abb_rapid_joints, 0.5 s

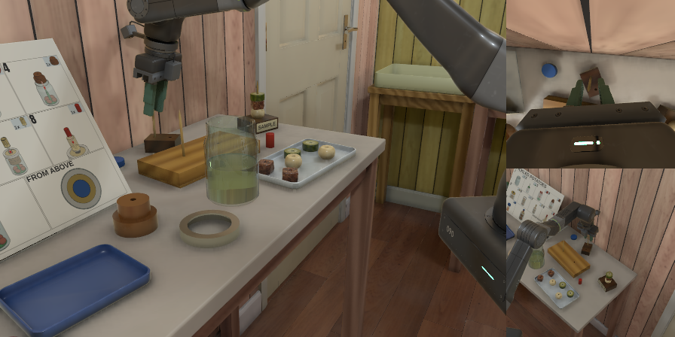R joints 24 61 36 0 69 1, 727 -365 97, 22 -10 -97, -42 -91 0, 28. Torso joints 435. Camera 551 628 340, -4 -93 -37, -100 5 -2
MoveAbsJ [23.7,60.8,36.2,-0.3,69.1,1.4], vmax, fine, tool0;
g_MoveTo 27.7;
Set_torso [435.4];

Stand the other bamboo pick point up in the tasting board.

MoveAbsJ [23.7,61.0,36.0,-0.2,69.2,1.4], vmax, fine, tool0;
g_MoveTo 0.0;
